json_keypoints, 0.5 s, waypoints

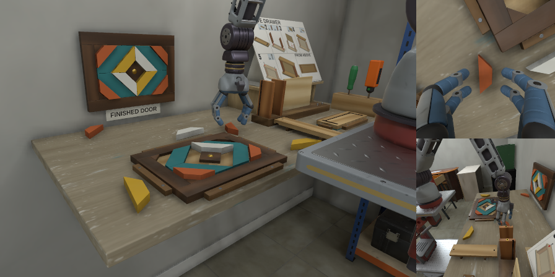R 763 -93 40, 1 0 -100, 48 88 1, 57, tips 19 -37 146, 18 37 147, -18 37 146, -18 -36 146. Camera 158 526 287, 71 -62 -34, -64 -76 4
{"arm": {"points": [762.6, -93.1, 160.2, 744.8, -126.6, 40.0, 781.8, -58.8, 40.4], "thumb": [18.8, -36.6, 146.3], "index": [18.4, 36.6, 146.5], "middle": [-18.4, 36.6, 146.3], "ring": [-18.4, -36.1, 146.4]}}

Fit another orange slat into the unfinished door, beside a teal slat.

{"arm": {"points": [761.6, -91.9, 142.4, 747.7, -117.9, 22.3, 776.6, -65.0, 22.6], "thumb": [18.0, -28.0, 146.3], "index": [18.4, 27.3, 146.6], "middle": [-18.4, 27.3, 146.3], "ring": [-18.4, -26.8, 146.4]}}
